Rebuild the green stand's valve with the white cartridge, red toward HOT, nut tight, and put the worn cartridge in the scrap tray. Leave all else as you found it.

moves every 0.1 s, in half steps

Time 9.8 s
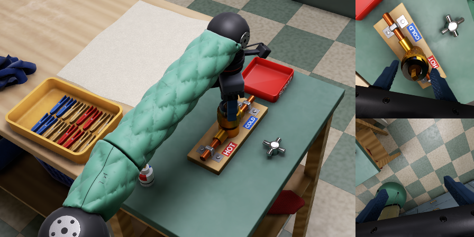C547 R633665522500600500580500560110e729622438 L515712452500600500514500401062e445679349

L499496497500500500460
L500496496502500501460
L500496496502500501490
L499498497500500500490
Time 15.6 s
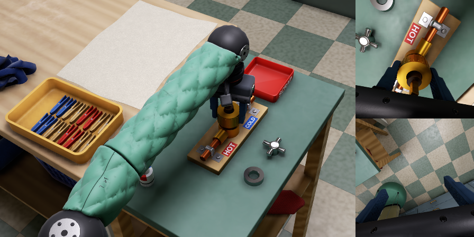C547 R633665522500600500580500560110e729622438 L515720452500600500406501535053e444681348

L499496497502500501490
L499496497500500500490
L499496497500494500490
L499496497500466500500
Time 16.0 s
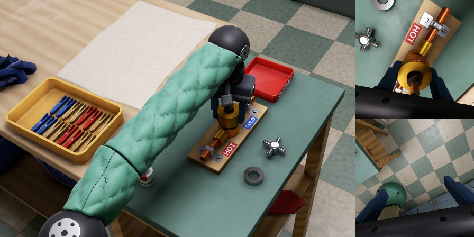C547 R633665522500600500580500560110e729622438 L515720452500600500405500530053e444681348

L499496497500434500500
L499494497500410500500e505492507
L497494496500394500500
L497494496500390500500
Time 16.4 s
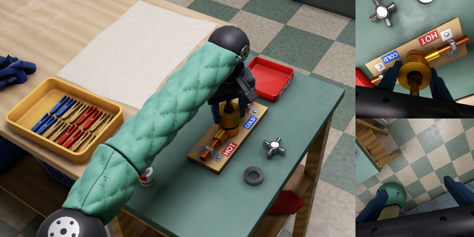C547 R633665522500600500580500560110e729621438 L515720452500600500407500464053e444679348

L497494496499390502500e504490505
L497494496499390502500
L499494497499388502500e507486508
L497494496499386502500
